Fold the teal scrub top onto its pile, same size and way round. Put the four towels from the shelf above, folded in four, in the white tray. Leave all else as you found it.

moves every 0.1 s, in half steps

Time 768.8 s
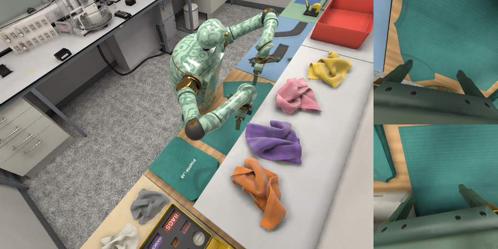C556 R546716394500600500546500589110e486668354 L582712470500600499455499411110e604656539

R498498501 L498498501
R480496500500510500500 L496490511498504497500
R452494499500524500500 L488478527496510491500
R432490499500532500500 L481468539493514488500
R426490498500536500500 L479464543493514488500
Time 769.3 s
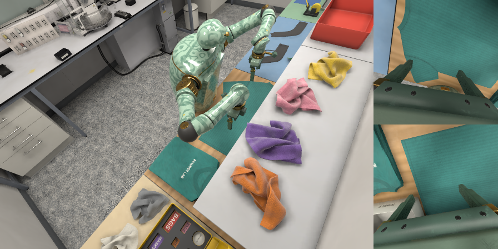C556 R536715394501600500560500580110e479669354 L580707476506600495448499415110e602654544

R426490498501536502500 L482466543493514488500
R429490498501536502500 L481466542493514488500
R432486493500536503500 L485466534493512488500
R440480483498538501500 L496464521493506488500
R446474475500538500500 L504466509494502489500
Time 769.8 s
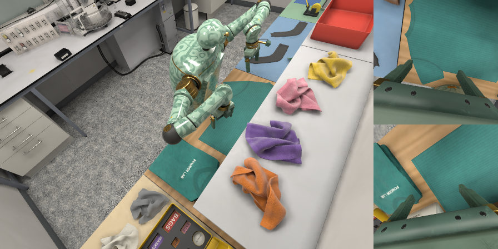C556 R519711391501600500584499555110e461674354 L577698484517598487440500420110e598649556

R450472470501536502500 L510466503493502490500
R452470469500536503500 L511464502493500490500
R454470469498536501500 L511464502492500489500
R454470469498536501500 L510464500492500489500
R453470467498536501500 L510466500492500489500
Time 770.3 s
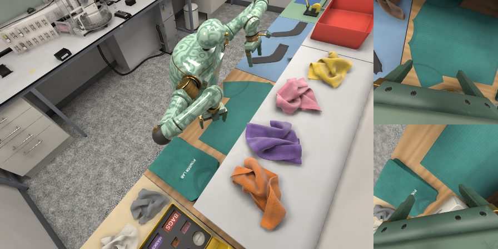C556 R506704383500600500597500525110e447679358 L580689484526595480440500420110e595646560

R460474473498530501500 L508472501494500492500
R472482483500520500500 L507480502495500494500
R484488489501512502500 L504486502
R488492491501510502500 L503490500498500497500
R487492492500510500500 L502490499498500497500
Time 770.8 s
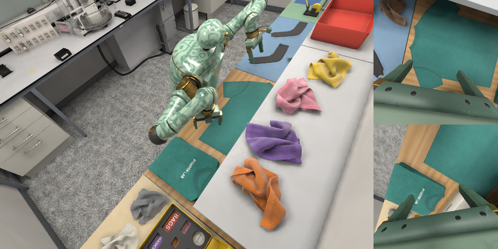C556 R500700379500600501600500509110e442682360 L581685484530592477440500420110e593644563

R487492492500510500500 L503490500498500497500
R484490492498512501500 L501488502498500497500
R475484484498520501500 L506480501495500494500
R462476476500530500500 L508470501493500490500
R453472470500534500500 L510466503492498489500e493496508
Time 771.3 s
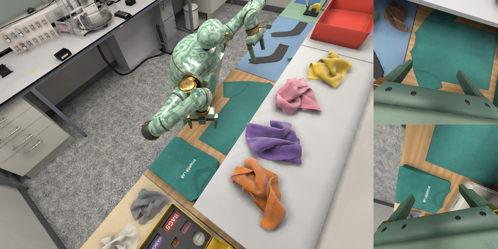C556 R495696375500600500600500493110e434679365 L582680484534590474440500420110e592643564

R452470469500536500500e440464547 L510464503492498489500e495498506
R453470470500536500500e444460552 L511464502493500490500
R453470470498536501500e449460553 L511464502493500488500
R453470470498536501500e452458556 L511464502493500488500
R452472469500536500500e460456557 L510464500492500489500
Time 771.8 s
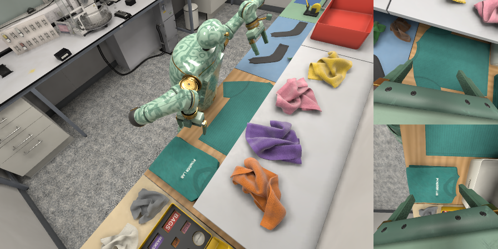C556 R482688367500600500592500461110e420669378 L585671485544584468440500420110e590642567

R453472470500536500500e466456558 L511464502492500489500
R456472471500536500500e473456555 L510464503492500489500
R468480481498524501500e485468536 L507476502
R486492491498510501500e494486515 L503490500498500497500
hold
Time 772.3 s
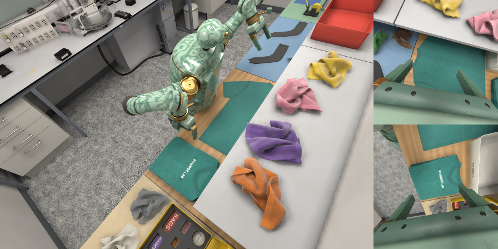C556 R473683361500600500580500440110e414660389 L587664485550579463440500420110e589642568

hold
hold
B496500499
B487500496
R497498502 B475499492
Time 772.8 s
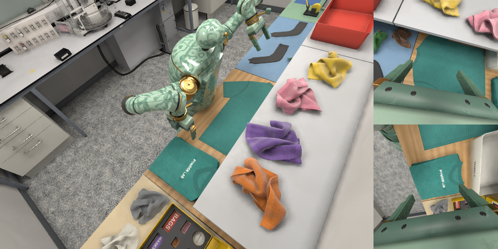C556 R470683363499600500580501439110e412660390 L585664485549579463439500420110e587642569

B464499489
B455499487
B447499484
B440499482
B435499480
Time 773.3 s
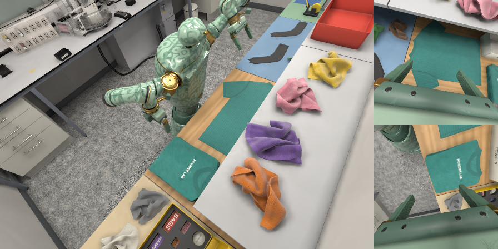C556 R437683376500600500576500435110e384660405 L560664492547579460435500424110e569642574

B432499480
L497498502 B432498480
B433498480
B436499480
B441499482
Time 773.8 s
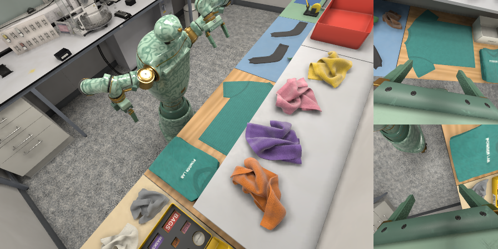C556 R397683395500600500571500430110e346660428 L527664502544579457430500429110e543641584

B449499485
B457499487
B467499490
B477499493
B489500497
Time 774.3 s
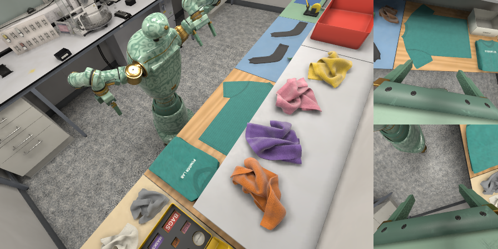C556 R376683407500600500568500427110e325660444 L511664509543579455427500432110e528641590

hold
hold
hold
hold
hold
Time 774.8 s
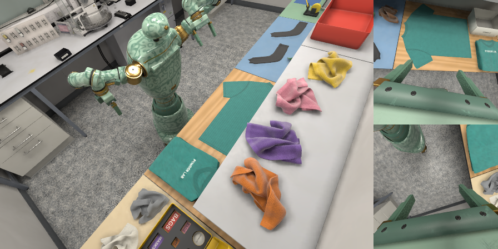C556 R377683407500600500568500427110e324660444 L511664509542579455427500432110e527641590

hold
hold
hold
hold
R536516498500498500460 L508524501507512502460
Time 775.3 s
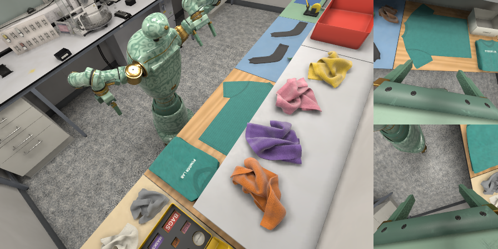C556 R377683407500600500568500427105e324660444 L511664509542579455426501432110e527641590

R575534494500496500460 L517550502514524502460
R596544491500494500460 L523564500518530504460
R594544492500496500478 L523564500518530504474
R589542496500496500500 L520562503518530504500
R585540497499496498500 L518558504517528502500
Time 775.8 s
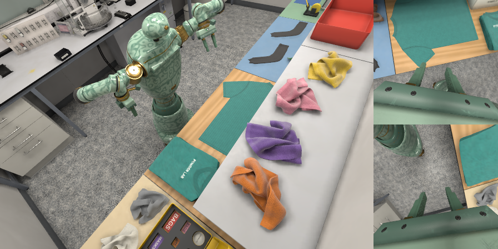C556 R401694405499600500571501430048e336668422 L517681509528587459411507455048e534655592

R565530497500496497500 L514542502511522502500
R540518497 L507524502507514502500
R523508498 L502514503506508501500
R520508497498498501500 L502514503506506501500
R523510498e536538471 L506516501506506501500
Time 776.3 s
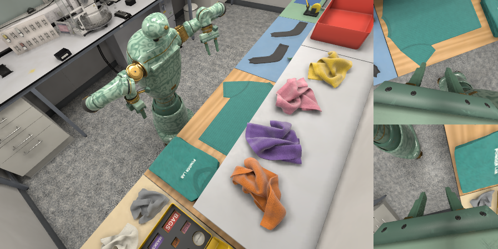C556 R410699404499600500573500431048e346675411 L519687509522590462407508465048e536661592

R524512499500498500500e534548472 L507516500503508500500
R524512499e532538476 L506514501503508500500
R534514499e538522477 L505522504507510502500
R559524496500496500500e554518469 L512540503512520503500
R582536493500494500500e569520466 L520554503517528502500
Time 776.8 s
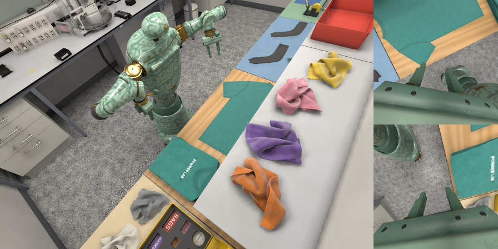C556 R422704403500600500574501433048e357684404 L521695509516593466403509479048e538665592

R592542493e581520467 L522560503517530502500
R592542493499496498500e580518473 L521560504517530502500
R591542495499494498500e574510479 L519560506517530502500
R591542495e572506483 L520560507518530504500
R592542493500496497500e573502488 L522558506518528504500
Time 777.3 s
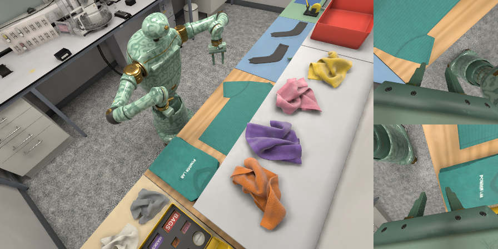C556 R446716401499600500577501436048e378687397 L527711511505598479401507508048e540676591

R592544493500494497500e571502492 L521560504518528504500
R591542495e576504495 L521558504517530502500
R589544496500496497500 L522560506517530502500
R590546493500496497500 L523560508517530502500
R582554493500496497500 L524564505514528502500
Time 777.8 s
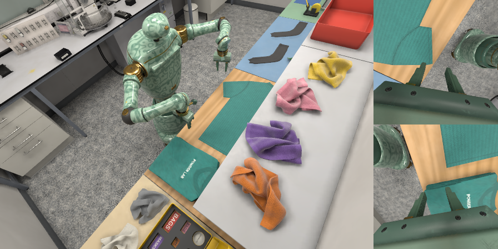C556 R471727399499600500580500439048e399689396 L534727512498600494407500535048e542684587

R569568496 L524572505509526498500
R559582496 L525580506505524496500
R555586497 L525582506503522498500
R555588497 L525582506503522498500
R552588496 L525582506505522496500
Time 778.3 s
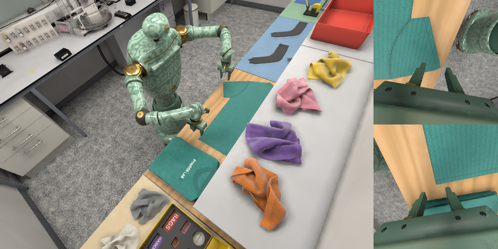C556 R486748398500600500580500440048e413699400 L541749513499600499416500555048e541696586

R545574497 L519570506503518498500e490548500
R524542499 L510538503502510499500
hold
hold
L500498500499500498500
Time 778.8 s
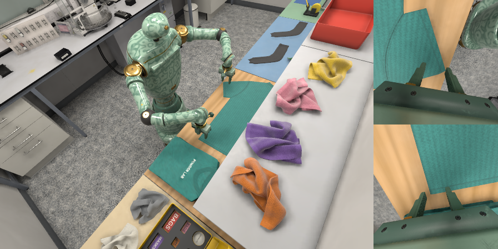C556 R491756397500600500580500440048e419704403 L543756513500600500420500560048e539703585

L501500502
hold
R500506500 L500504500
R503522498 L503520500
R505534496 L506534498
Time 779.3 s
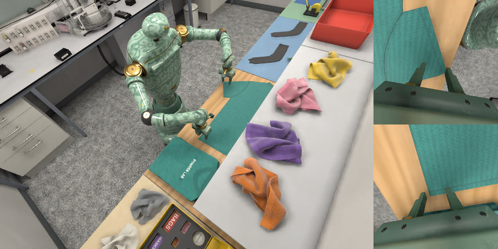C556 R492759397500600500580500440048e419705404 L544759513500600500420500560048e539704586

R505534496 L507536500
R503528498 L504528499
R502520499 L503518500
R500512500500500500500 L500512500
R500508500 L498512501
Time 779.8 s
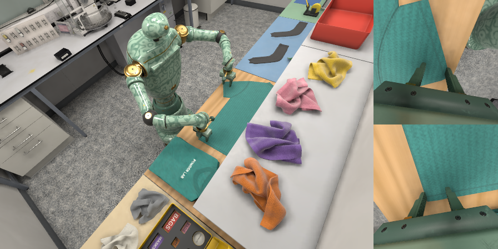C556 R492765396500600500580500440048e421708405 L545764513500600500420500560048e538707585

R500510500 L498514501
hold
hold
R500508500501500502497 L500510500500500500497
R498506501 L498506501
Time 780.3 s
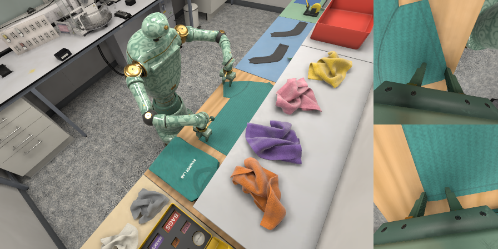C556 R492765396501600500580499440045e420708405 L545764513500600500420500560046e538707585

R498506501501500502497 L500506500500500500497
hold
R498506501501500502497 L500506500502500499497
hold
R498506501501500502497 L498506501500500500497
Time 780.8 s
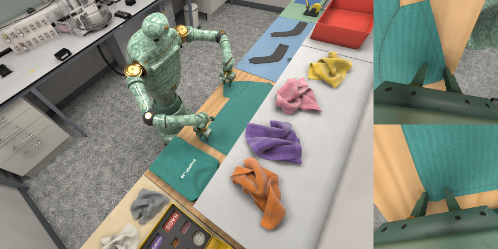C556 R492765396501600500580499440040e420708405 L545764513500600500420500560040e538707585

hold
R498506501501500502497 L498506501500500500497
hold
R497506502501500502497 L500506500500500500497
hold
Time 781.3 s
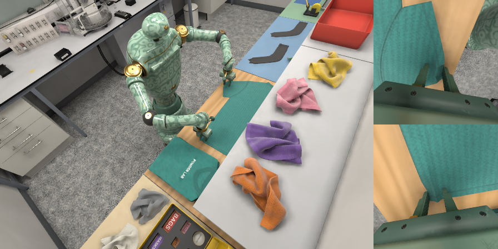C556 R492765396501600499580499440032e420708405 L545764513500600500420500560033e538707585

R498506501501500502497 L500506500500500500497
hold
R498506501501500502497 L498506501500500500497
hold
R497506502501500502497 L498506501502500499497
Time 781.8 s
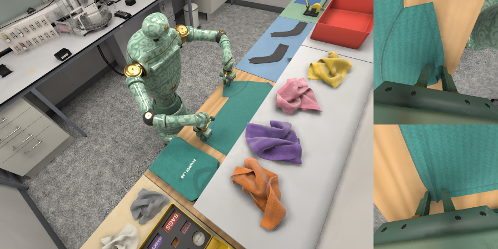C556 R492765396501600500580499440027e421708405 L545764513500600499420500560028e538707585

hold
R497506500501500502497 L500506500500500500497
hold
R498506501501500502497 L500506500500500500497
hold
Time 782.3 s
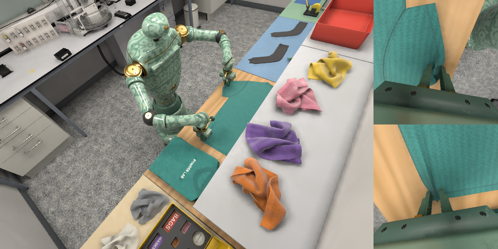C556 R492765396501600500580499440019e421708405 L545764513500600500420500560020e538707585

R498506501501500502497 L500506503500500500497
hold
R497506502501500502497 L500506500502500499497
hold
R498506501501500502497 L500506500500500500497
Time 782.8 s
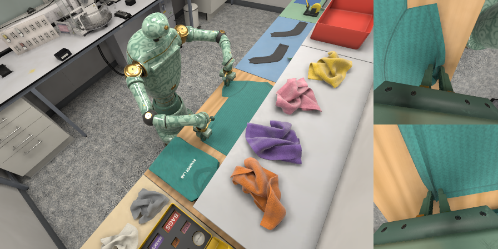C556 R492765396501600500580499440015e420708405 L545764513501600500420500560015e538707585

hold
R498506501501500502497 L498506501500500500497
hold
R498506501500502500497 L501506502501500502497
hold
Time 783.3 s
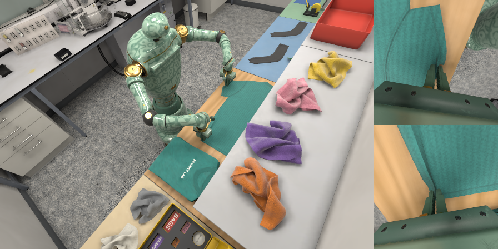C556 R492765396501600500580499440006e421708405 L545764513500600500420500560006e538707585

L500506500500500500497
hold
hold
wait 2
R497506500501500502490
hold
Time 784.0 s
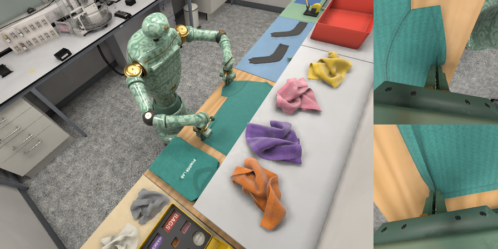C556 R492765396501600500580499440004e420708405 L545764513500600499420500560004e538707585

hold
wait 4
R497498502 L497498502
R494490505 L495490504
R494482505 L494482505
R492478503 L494478505
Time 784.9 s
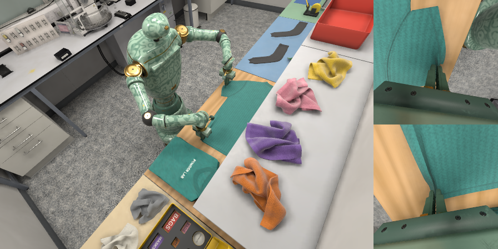C556 R492762397500600500580500440004e420707404 L544761513500600500420500560004e539706586

R492478503 L495478506
R494482505 L496480505
R497488502 L497488502
R498494501
hold
L498498501
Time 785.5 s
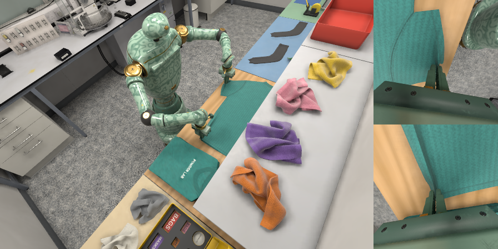C556 R491759398500600500580500440004e418705403 L543758514500600500420500560004e539704587

L498498501
hold
hold
R484500512 L484500512502500499500
R470502523 L471502524503500498500
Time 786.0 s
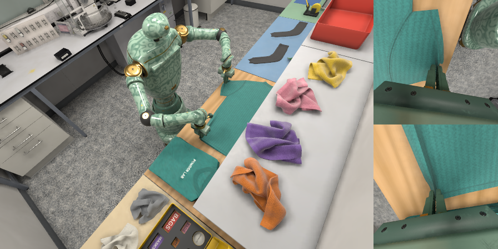C556 R489759399500600500580500440004e417705403 L541759516500600500420500560004e539704587

R463502527 L464500529505500496500
R463502527 L464500529505500496500
R463502527 L466502528
R463502527 L466502528504500499500
R463500527 L464502529506500498500
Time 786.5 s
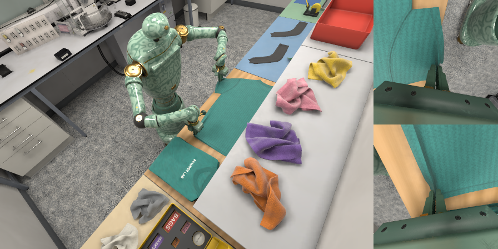C556 R479760406501600500580499440004e408707401 L532759523503600504420500560004e538703593

R463500527 L464502529
R463502527 L464500529503500498500
R463502527 L464500529505500496500
R465502526 L466502528
R465502526 L465502526504500499500
